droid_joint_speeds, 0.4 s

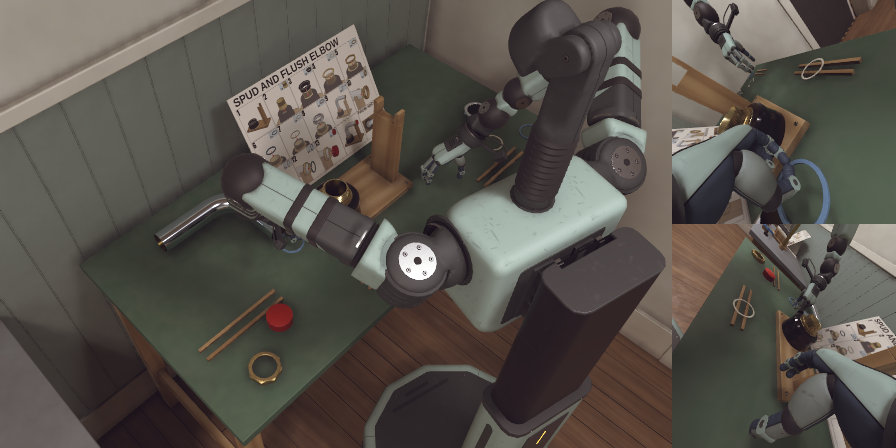R joints 121 41 21 118 2 -5 -95, 417 -156 875, -1 0 -100, 34 94 0, 68, tips 13 -1 104, 20 79 106, 5 79 105, -8 34 55. L joints 110 32 13 92 -13 -28 -105, 467 209 820, 0 1 -100, -8 100 1, 0, tips 15 -31 90, 16 -44 91, 6 -37 54, -8 -36 48. Torso joints 755. Base. Camera -351 591 2013, 54 -31 -79, -50 -86 0

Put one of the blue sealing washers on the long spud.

[0.00, 0.00, 0.00, 0.00, 0.00, 0.00, 0.00, 0.16, 0.000, 0.000, 0.000, 0.000, 0.000, 0.000, 0.000, 0.000, 0.000, 0.000, 0.000, 0.000, 0.42, -0.06, 0.03, 0.25, 0.12, -0.09, 0.24, 0.99, 0.000, 0.000, 0.000, 0.000, 0.000, 0.000, 0.000, 0.000, 0.000, 0.000, 0.000, 0.000, 0.000, 0.000, 0.000, 0.000]
